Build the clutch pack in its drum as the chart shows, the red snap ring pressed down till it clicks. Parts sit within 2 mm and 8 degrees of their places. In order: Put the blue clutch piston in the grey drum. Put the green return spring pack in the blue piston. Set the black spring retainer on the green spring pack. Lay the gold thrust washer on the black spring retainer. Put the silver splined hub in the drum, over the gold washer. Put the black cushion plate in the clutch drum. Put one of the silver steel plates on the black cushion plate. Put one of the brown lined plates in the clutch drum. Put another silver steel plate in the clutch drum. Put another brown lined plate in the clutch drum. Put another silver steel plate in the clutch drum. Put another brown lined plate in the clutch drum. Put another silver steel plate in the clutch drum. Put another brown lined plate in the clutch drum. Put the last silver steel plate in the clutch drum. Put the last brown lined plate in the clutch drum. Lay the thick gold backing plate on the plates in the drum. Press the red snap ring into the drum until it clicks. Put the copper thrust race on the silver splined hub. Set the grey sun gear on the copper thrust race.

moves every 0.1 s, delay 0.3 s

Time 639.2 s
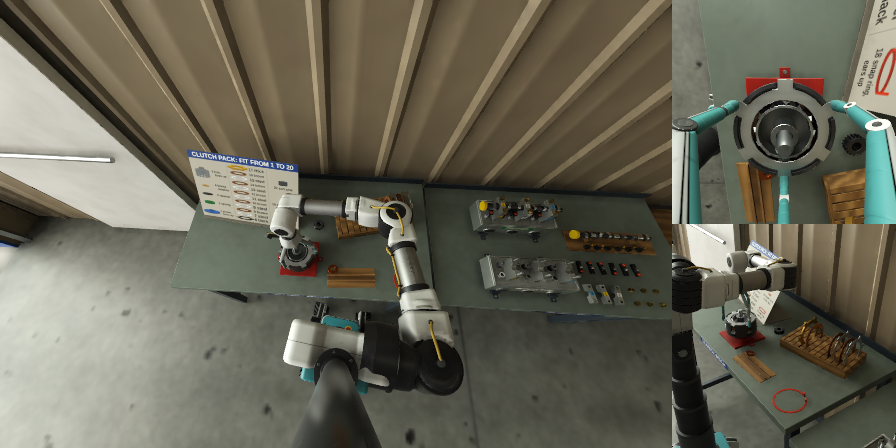C565 R459754337500600500555500583152t500419699i571542700m428542700e547668331

R500506499
hold
hold
Rm532483504
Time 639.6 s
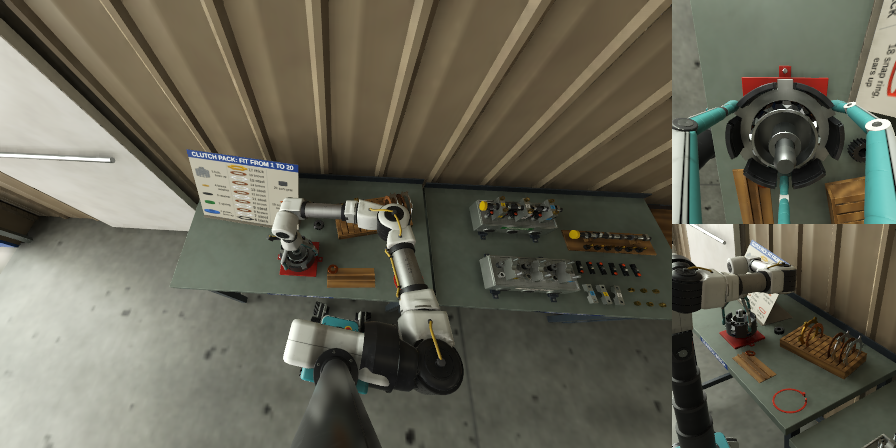C565 R459760337500600500555500583152t500419699i571542700m428542700e546671331

hold
R499500499t500517502i477487503m523487503
Rt500506501i492496502m508496502
Rt500499500i501500500m499500500
Rt500498500i501500500m499500500
Rt500498500i501500500m499500500
Rt500498500i501501500m498501500
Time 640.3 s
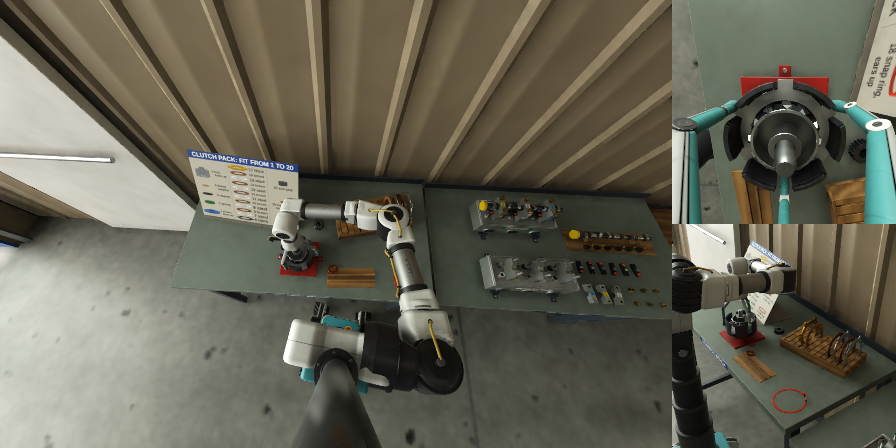C565 R459760337500600500555500583153t500419699i572542700m428543700e546671331

Rt500493500i505502500m495502500
Rt500493500i506503500m495502500
Ri503501500m498501500
hold
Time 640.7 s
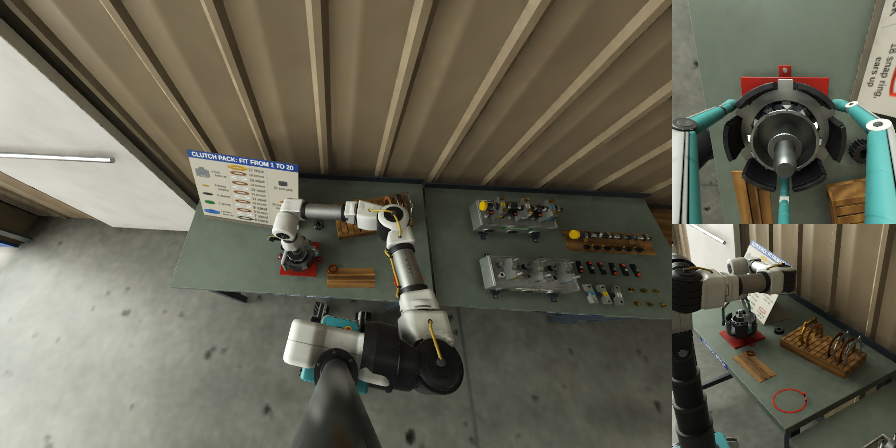C565 R459760337500600500555500583162t500414699i576544699m423545699e546671331

R499497499m501499500
R500488499
R500475500
R504458502500502500500
R509445506500503500500t500504500i498499500m503498500
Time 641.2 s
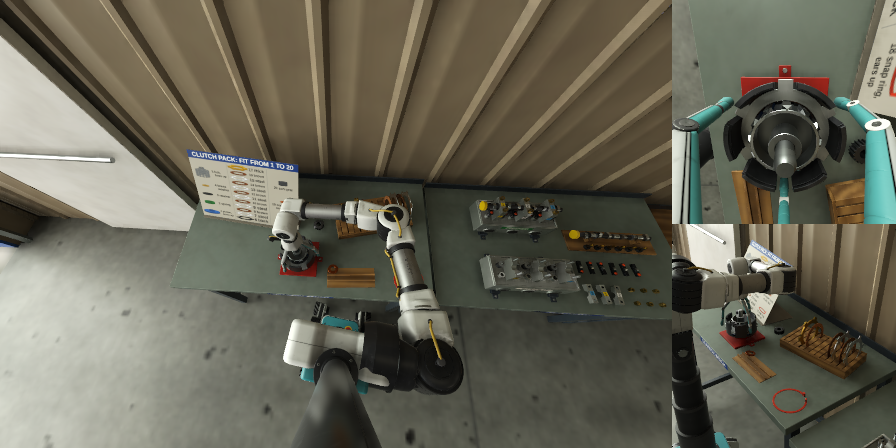C565 R459760337500600500555500583169t500409699i578545700m421545699e546671331

R518439511500506500500t500509500i493496500m508496500
R528439518500508499500t500513500i490494500m511494500
R539447525500512499500t500513500i490494500m510494500
R547457531500515499500t500513500i490494500m510494500
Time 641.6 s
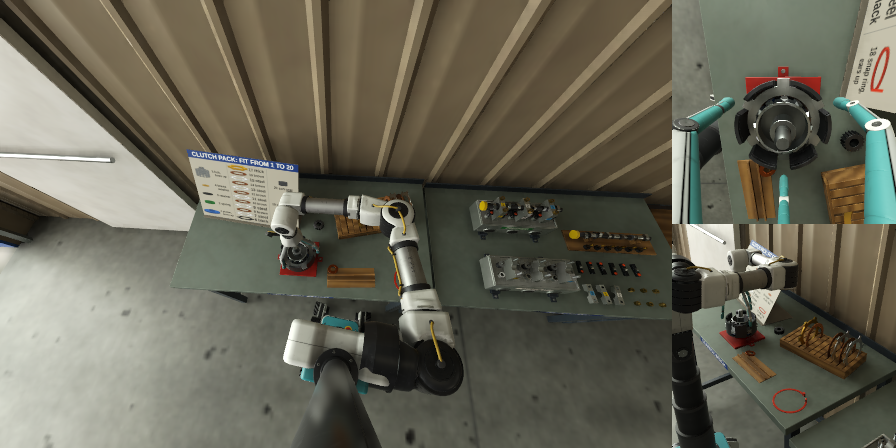C565 R461746339499600500557500582159t500414699i575543700m426543700e550663332

R554469536500517500500t500513500i490494500m511494500
R557478538500518500500t500513500i490494500m511494500
R560485540500518500500t500513500i490494500m511494500
R561488540500518499500t500513500i490494500m511494500
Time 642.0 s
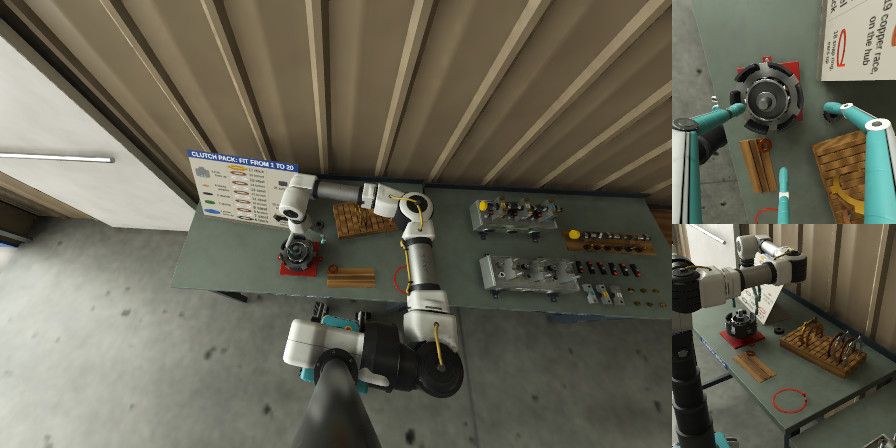C565 R472733346500600500566500575130t500430699i563536700m438536699e558656332

R561489540500518499500t500512500i490494500m510494500
R561489540500519499500t500512500i490494500m510494500
R560489540500519500500t500512500i490494500m510494500
R560490541500519500500t500512500i490494500m510494500
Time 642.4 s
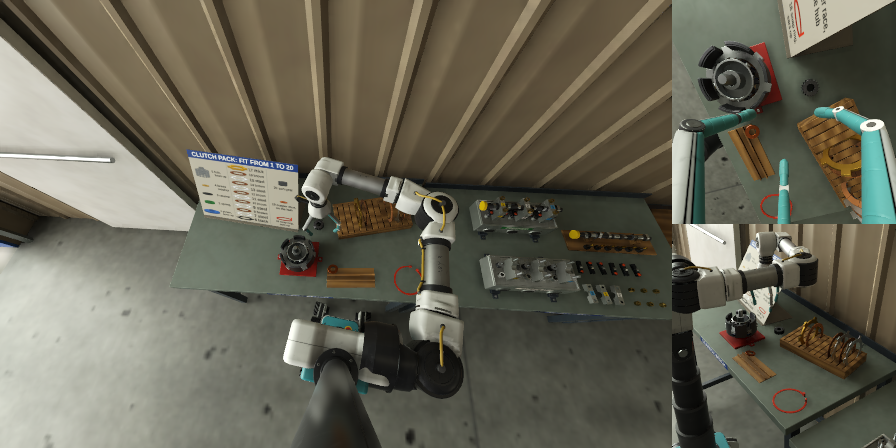C565 R490728358500600500579500561097t500448699i550529700m453528699e573653330

R560490541500519499500t500512500i489494500m510494500
R561490541500519499500t500512500i489494500m510494500
R561489540500519499500t500512500i489494500m510494500
R559491539501518499500t500512500i489494500m510494500
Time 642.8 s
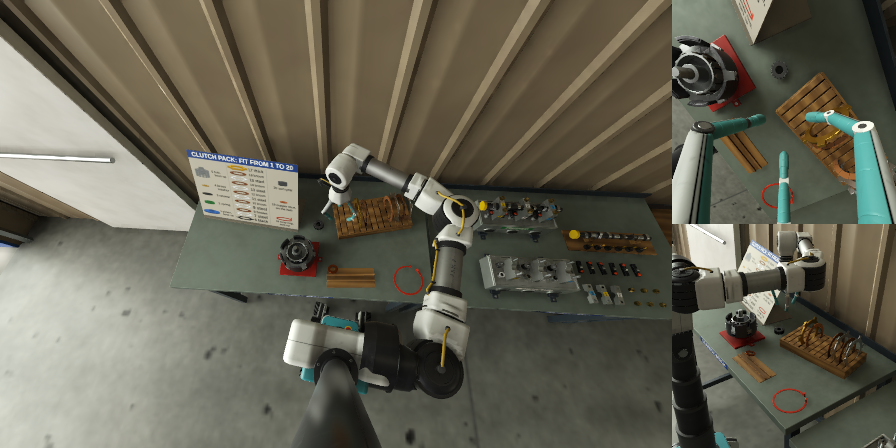C565 R510725372499600500591501542062t500466699i535520700m467519699e587651326

R553502535501516499500t500505500i489494500m510494500
R545516530501514499500t500505500i490494500m509495500
R530536520i495497500m504497500
R517549511t500505500i495497500m504497500
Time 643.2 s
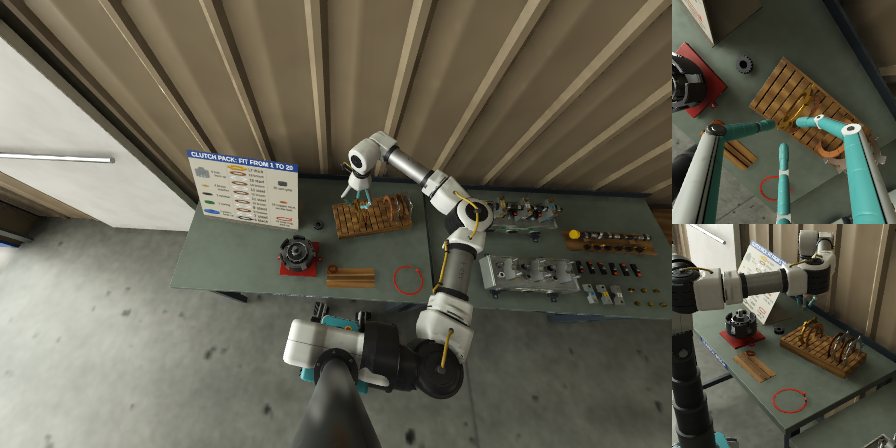C565 R526722382500600500597500526035t500480699i523513700m478513699e592650323

R506551504500502500500t500501500i498499500m502499500
R500546500t500506498i491495497m509495497
R499538499t500502500i498499500m502499500
R499532499t500505499i494496498m506497498
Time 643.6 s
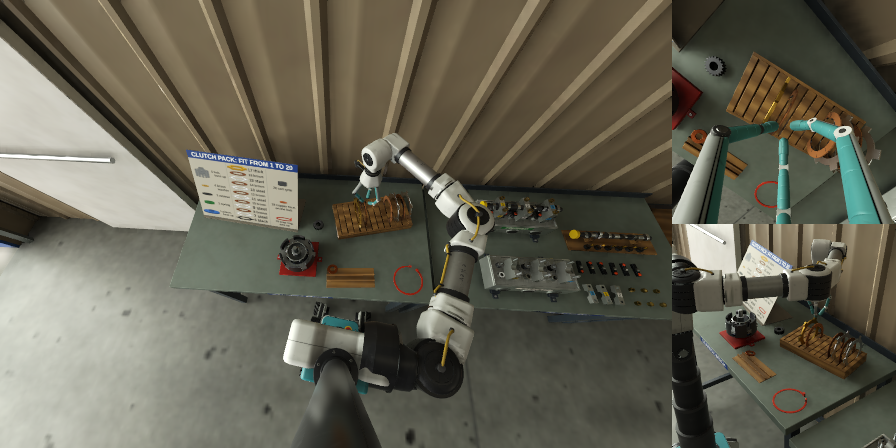C565 R536733389500600500599500516019t500485699i514508700m485508700e595654322

R499527499t500511497i486492495m513493495
R500522499t500499501i502501501m498501501
R500515499t500496502i507503503
Rt500495502
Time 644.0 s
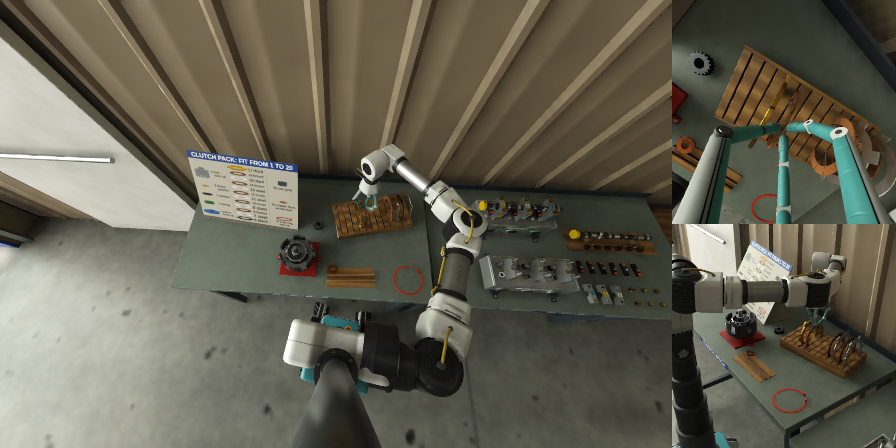C565 R536746389500600500599500516002t500491698i505504697m494504697e594662322

R499504499t500494502
hold
Rt500494501
Rt500493501
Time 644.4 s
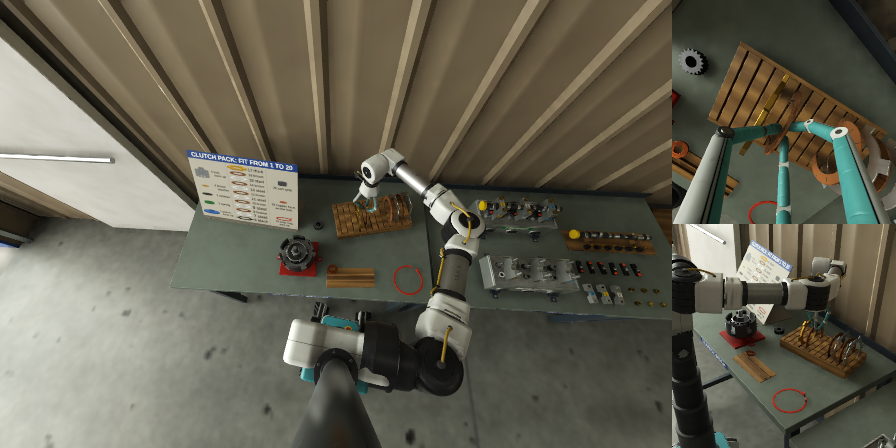C565 R537749389500600500599500516011t500490699i512506700m489506699e594664322

Rt500493502
Rt500496501i495497499m503498500
Rt500497501m504498500
Rt500498501i495497500m504498500
